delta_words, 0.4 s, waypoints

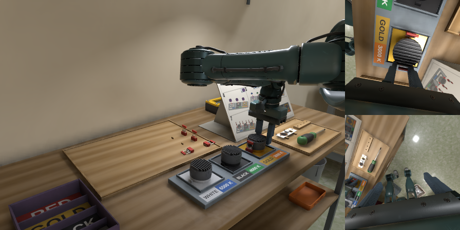R 714 136 836, 0 100 0, 100 0 -8, 110. L 313 404 819, 0 100 0, -65 0 76, 28. Base. Camera 447, 1 37 93, 100 -1 0

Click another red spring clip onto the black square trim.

R right 0 L left 36 up 53 near 5 tipaway 0 open 7 B500500500
